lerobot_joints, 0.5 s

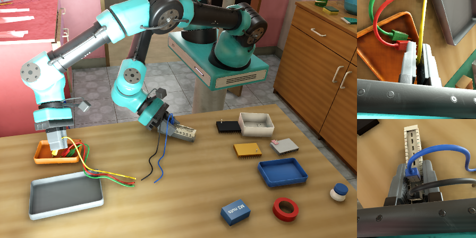R joints -46 88 46 53 68 68, 433 472 29, -62 62 -48, 71 70 0, 20. L joints 12 62 53 112 -66 155, 775 453 45, 5 65 -76, 68 54 50, 7. Camera 762 1157 639, -36 -71 -60, -91 41 6
{"right_j1.pos": -46.3, "right_j2.pos": 88.1, "right_j3.pos": 46.5, "right_j4.pos": 52.8, "right_j5.pos": 67.7, "right_j6.pos": 68.3, "right_grip.pos": 21, "left_j1.pos": 11.8, "left_j2.pos": 62.0, "left_j3.pos": 53.2, "left_j4.pos": 112.5, "left_j5.pos": -65.7, "left_j6.pos": 155.3, "left_grip.pos": 7}

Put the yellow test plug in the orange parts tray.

{"right_j1.pos": -46.2, "right_j2.pos": 88.6, "right_j3.pos": 46.3, "right_j4.pos": 52.9, "right_j5.pos": 67.7, "right_j6.pos": 68.2, "right_grip.pos": 0, "left_j1.pos": 11.8, "left_j2.pos": 62.1, "left_j3.pos": 53.2, "left_j4.pos": 112.4, "left_j5.pos": -65.7, "left_j6.pos": 155.3, "left_grip.pos": 25}
